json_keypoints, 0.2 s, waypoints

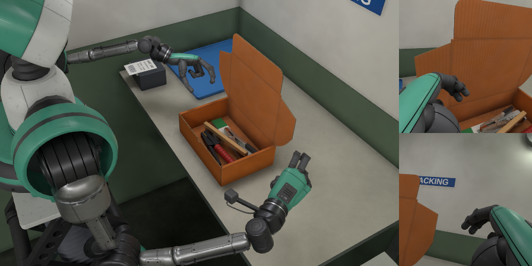R 519 -308 195, 62 64 -45, 63 -6 78, 66, tips 15 6 124, 24 87 126, 6 88 125, -10 40 66, -22 39 60. L 507 139 180, 8 -72 -69, -97 11 -22, 61, tips 15 -11 124, 24 -88 125, 6 -86 125, -10 -40 65, -21 -39 59. Base. Camera -4 -806 957, 35 65 -68, 88 -48 -1
{"right": {"points": [444.2, -384.6, 249.2, 492.0, -305.6, 161.2, 546.0, -310.8, 228.1], "thumb": [15.0, 6.3, 124.3], "index": [23.8, 87.2, 125.5], "middle": [6.0, 87.7, 125.3], "ring": [-9.9, 40.3, 66.1], "little": [-21.6, 39.1, 59.7]}, "left": {"points": [498.1, 225.8, 262.4, 468.0, 143.5, 170.9, 546.8, 134.9, 188.8], "thumb": [15.2, -10.7, 124.3], "index": [23.8, -87.5, 125.4], "middle": [6.4, -86.3, 125.0], "ring": [-9.9, -40.4, 65.5], "little": [-21.2, -39.3, 59.1]}, "base": [0.0, 0.0, 0.000]}

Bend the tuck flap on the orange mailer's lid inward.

{"right": {"points": [481.5, -358.5, 250.9, 545.9, -278.6, 175.2, 588.3, -288.8, 249.9], "thumb": [15.2, 6.0, 124.3], "index": [23.7, 87.4, 125.5], "middle": [6.0, 87.8, 125.3], "ring": [-10.0, 40.1, 66.6], "little": [-21.2, 38.6, 59.0]}, "left": {"points": [496.8, 262.9, 274.5, 473.6, 178.3, 182.1, 552.0, 164.8, 214.7], "thumb": [15.1, -6.0, 124.3], "index": [23.8, -86.7, 125.4], "middle": [6.5, -87.4, 125.0], "ring": [-9.9, -40.2, 66.8], "little": [-21.2, -39.3, 60.1]}}
